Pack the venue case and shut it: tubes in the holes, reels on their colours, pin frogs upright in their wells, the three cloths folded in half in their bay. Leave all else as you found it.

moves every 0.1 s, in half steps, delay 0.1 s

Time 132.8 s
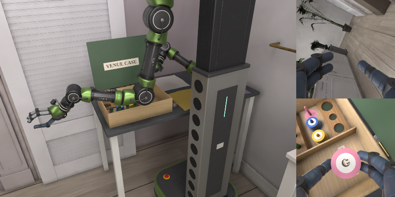C528 R491642583446584497495500600041t500471645i512528647m488529646e594628572 L359642472412521458505593537043t500531646i512470647m488470647e490627511

R402506426500482500500
R399508430499486498500
R398510431499488498500
R397514434501490497500
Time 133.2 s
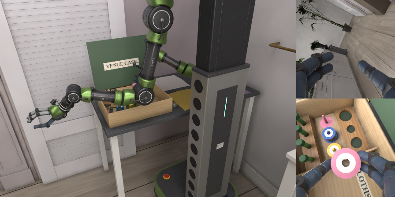C528 R474643570448585491483500599041t500471645i512528647m488529646e579625573 L359642472412521458505593537043t500531646i512470647m488470646e490627511

R397518434501490497500
R398522435501490497500
R403524439501490497500
R409526445501492497500
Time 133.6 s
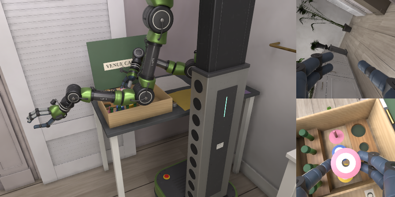C528 R456646558451586488476500597041t500471645i512528647m488529646e563617572 L359642472412521458505593537043t500531646i512470647m488470646e490627511

R422530451502492499500
R434532460500492500500
R452534471501492502500
R467532480499494503500
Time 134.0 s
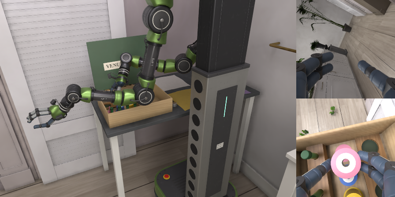C528 R441652549453587486471500596041t500471645i512528647m488529646e549608569 L359642472412522458505593537043t500531646i512470647m488470647e490627511

R481526488
R489518493500498500500
R495508496
hold
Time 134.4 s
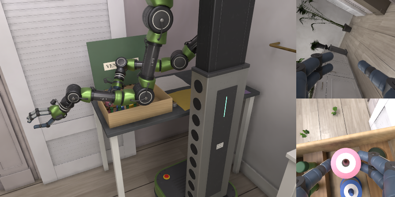C528 R436657546453587484468500595041t500471645i512528647m488529646e543602569 L359642472412521458505593537043t500531646i512470647m488470646e490627511

hold
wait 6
R504500500
R504502500
R504510500
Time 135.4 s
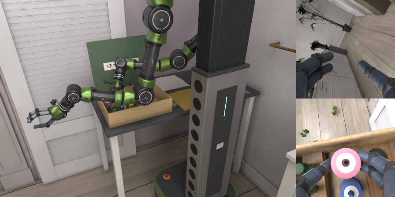C528 R435657546453587484468500595041t500471645i512528647m488529646e542602569 L359642472412521458505593537043t500531646i512470647m488470647e490627511

R503516498
R503524498
R503526498
R504528500
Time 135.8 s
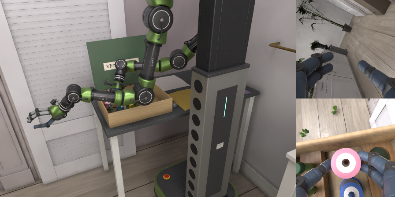C528 R435660546453587484468500595041t500471645i512528647m488529646e542602569 L359642472412521458505593537043t500531646i512470647m488470646e490627511

R504528500
R503528501
R502526499
R502520499
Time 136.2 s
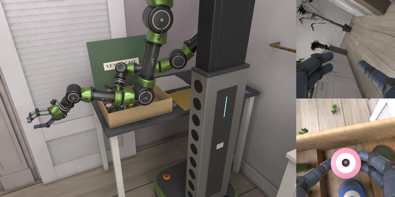C528 R436665546453587484468500595041t500471645i512528647m488529646e541601569 L359642472412521458505593537043t500531646i512470647m488470646e490627511

R503516498
R503510498
R503508498
hold
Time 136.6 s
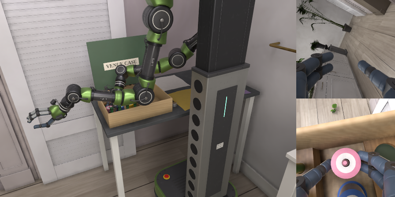C528 R436669546453587484468500595041t500471645i512528647m488529646e540600569 L359642472412521458505593537043t500531646i512470647m488470646e490627511

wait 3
Rt500508499i500493499m500493499
Rt500499500i500499500m500499500
Rt500499500i500501500m500501500
Rt500498500i500503500m500503500
Rt500497500i500504500m500504500
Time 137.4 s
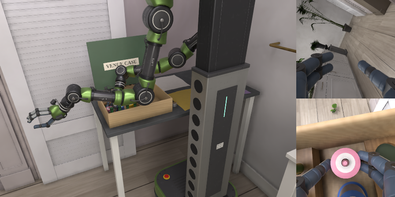C528 R435670546453587484468500595044t500469645i512529647m488530647e540599569 L359642472412521458505593537043t500531646i512470647m488470646e490627511

hold
R503498501i500503500
hold
Rm500501500
Rt500499500
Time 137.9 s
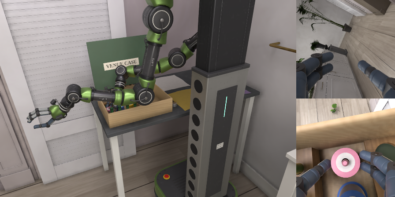C528 R435670546453587484468500595050t500466645i512534647m488533647e540599569 L359642472412521458505593537043t500531646i512470647m488470646e490627511

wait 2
R503486498t500500501i500499500m500499500
R504472500
R507448500t500501500
R512426504
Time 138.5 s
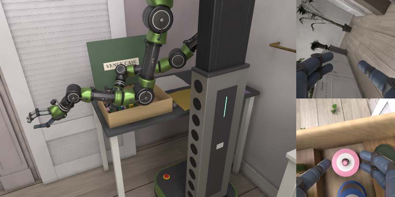C528 R436667546453587484468500595051t500465646i512533647m488533647e541600569 L359642472412521458505593537043t500531646i512470647m488470646e490627511

R532412514500504500500
R559414525501510497500
R585426537501514497500
R601440544501516497500
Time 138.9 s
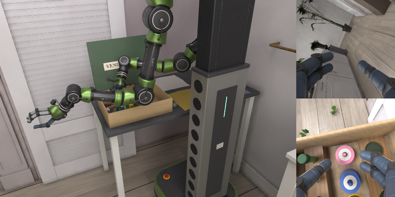C528 R441653549453587486471500596050t500466645i512533647m488533647e547607569 L359642472412521458505593537043t500531646i512470647m488470646e490627511

R611458548501518495500
R617474546501520495500
R621484542500524493500
R622490536500528493500
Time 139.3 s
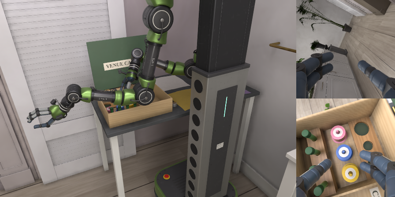C528 R460646557454588491482500598050t500466645i512533647m488533647e564618570 L359642472412521458505593537043t500531646i512470647m488470646e490627511

R625492530499528491500
R628494526501528490500
R627496521501528490500
R627496517501526490500
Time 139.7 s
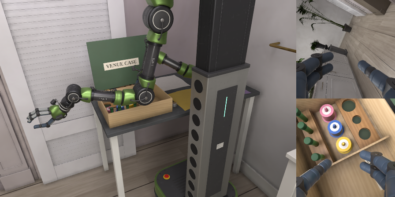C528 R481645562457590499498501600050t500466645i512533647m488533647e582626570 L359642472412521458505593537043t500531646i512470647m488470647e490627511

R626498515500522488500
R626498515498518489500
R626500515500514488500
R627502512500508488500
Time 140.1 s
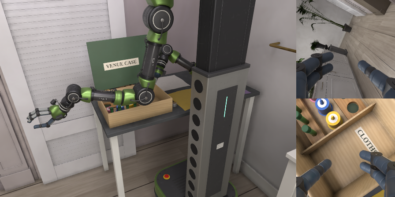C528 R503644565463593503511501599050t500466645i512533647m488533647e600629568 L359642472412521458505593537043t500531646i512470647m488470646e490627511

R627506510500502488500
R626514508499498487500
R625524506499494487500
R616536503499494487500
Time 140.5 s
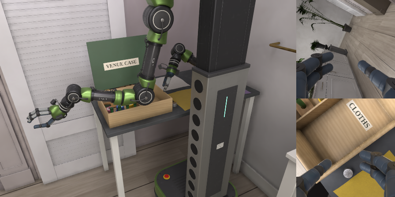C528 R524646567469595504513500599050t500466645i512533647m488533647e618629564 L359642472412521458505593537043t500531646i512470647m488470646e490627511

R588558498499490487500
R554578493502488487500
R521588492503488489500
R504584491503490493500
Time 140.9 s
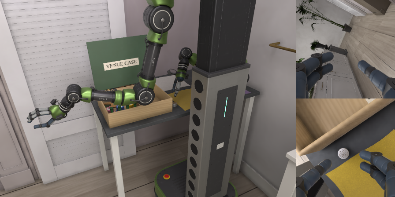C528 R539656566476597502507500600050t500466645i512533647m488533647e632627559 L359642472412521458505593537043t500531646i512470647m488470646e490627511

R493568492502494496500
R491554493501496497500
R492536495
R495524496500498500500
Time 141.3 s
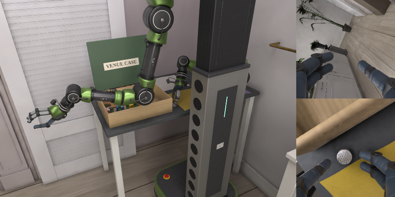C528 R537668565479598502503498600050t500466645i512533647m488533647e633627560 L359642472412521458505593537043t500531646i512470647m488470646e490627511

hold
hold
R502500499
hold
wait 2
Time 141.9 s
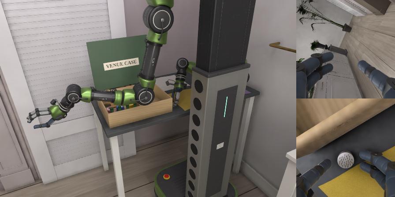C528 R537670564479598502502498600050t500466645i512533647m488533647e632627560 L359642472412521458505593537043t500531646i512470647m488470646e490627511

R499510498t500503500i500497500m500497500
R499518498t500504499i500496499
R499518498t500502500i500497500
R502510499t500505499i500496499m500496499
Rt500500501i500500501m500499500
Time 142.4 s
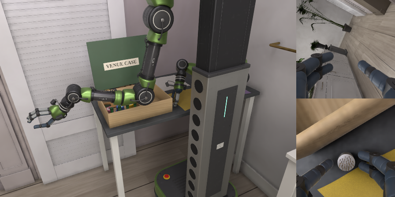C528 R536672564479598502502498600044t500469645i512530646m488531647e632627561 L359642472412521458505593537043t500531646i512470647m488470646e490627511

Ri500501500
Ri500501500
Rt500504500i500495500m500496500
Rt500505500m500495500
Rt500506500i500495500m500495500
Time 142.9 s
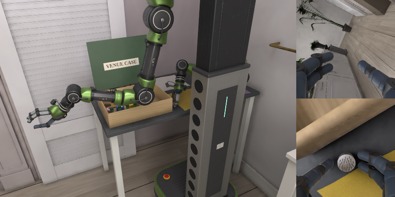C528 R536673564479598502502498600042t500470646i512529647m488529647e632627561 L359642472412521458505593537043t500531646i512470647m488470647e490627511

Rt500505500i500495500m500495500
Rt500505500i500495500m500495500
Rt500505500i500495500m500495500
Rt500505500i500495500m500495500
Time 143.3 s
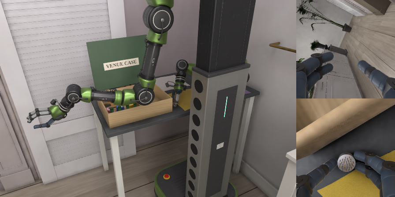C528 R536673564479598502502498600029t500477646i512522647m488523647e632627561 L359642472412521458505593537043t500531646i512470647m488470646e490627511

Rt500501500i500495500m500500499
Rt500505498i500497499m500497499
Rt500511496i500493497m500492497
Rt500515494i500490496m500488497
Rt500512496i500491497m500491498
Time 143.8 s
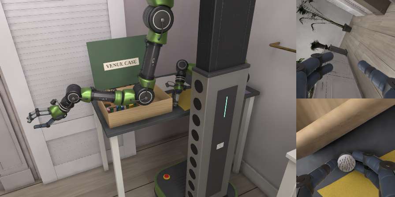C528 R536673564479598502502498600024t500479645i512520647m488521646e632627561 L359642472412521458505593537043t500531646i512470647m488470647e490627511

hold
Rm500491497
hold
hold
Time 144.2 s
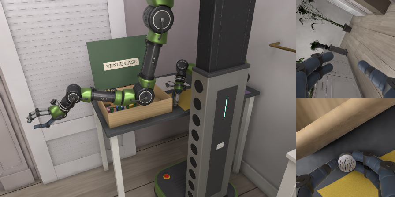C528 R536673564479598502502498600023t500480645i512520647m488521646e632627561 L359642472412521458505593537043t500531646i512470647m488470646e490627511

R502494499
R502488499
R502474499
R502462499
R503448501
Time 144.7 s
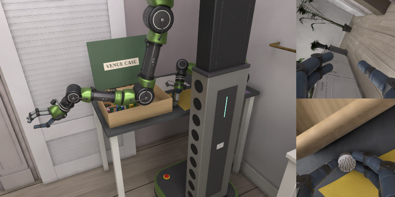C528 R536671564479598502502498600023t500480645i512520647m488521646e632627561 L359642472412521458505593537043t500531646i512470647m488470647e490627511

R503442501t500512496i500490497m500489497
R504442502t500514495i500489496m500488496
R505446504t500515495i500487496m500487496
R503454505
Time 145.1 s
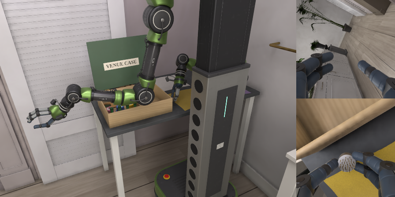C528 R536662564479598502502498600023t500480645i512520646m488521646e631627561 L359642472412521458505593537043t500531646i512470647m488470646e490627511

R503462505
R505472504
R504482502
R504490502
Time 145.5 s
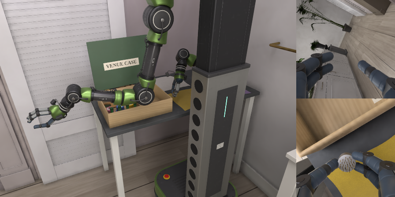C528 R537655565479598502502498600023t500480645i512519647m488521646e628628561 L359642472412521458505593537043t500531646i512470647m488470646e490627511

hold
hold
hold
R500490500500502500500
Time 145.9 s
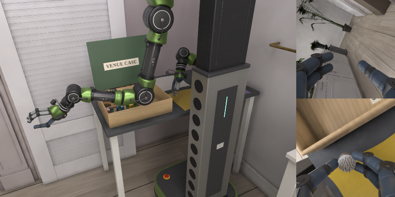C528 R537654565479598502502498600023t500480645i512519647m488521646e628628561 L359642472412521458505593537043t500531646i512470647m488470646e490627511

R496480500501506502500
R485458502502514508500
R473444505504520511500
R447448509503528510500
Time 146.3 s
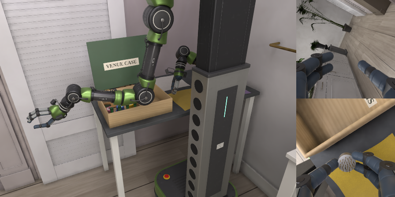C528 R535650566477597504507498600023t500480645i512519647m488521646e627628562 L359642472412521458505593537043t500531646i512470647m488470647e490627511

R423466511503532505500
R398484510502532503500
R389496509501528502500
R382500506499524503500
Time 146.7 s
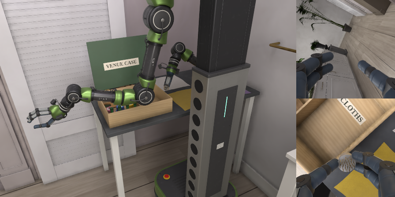C528 R521644568475596510525496597023t500480645i512519647m488521646e617630565 L359642472412521458505593537043t500531646i512470647m488470646e490627511

R382502506499522503500
R381502504501520502500
R383502503501518502500
R383502503501516502500
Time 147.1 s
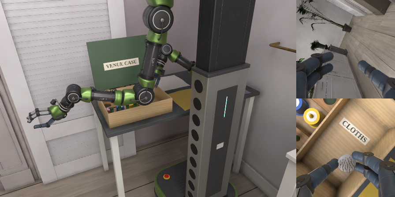C528 R500645569477596513538496593023t500480645i512519647m488520646e599629567 L359642472412521458505593537043t500531646i512470647m488470646e490627511

R382504501499514503500
R382506501498514501500
R381510497498514501500
R383512496500514500500
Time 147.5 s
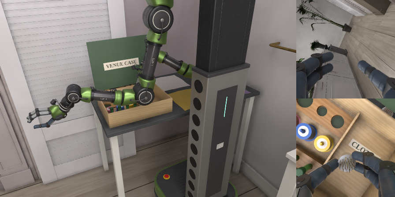C528 R480646569478596515546497589023t500480645i512519647m488520646e582626569 L359642472412521458505593537043t500531646i512470647m488470647e490627511

R383516496498512501500
R386520496497510499500
R388528500497510499500
R397538504497508499500
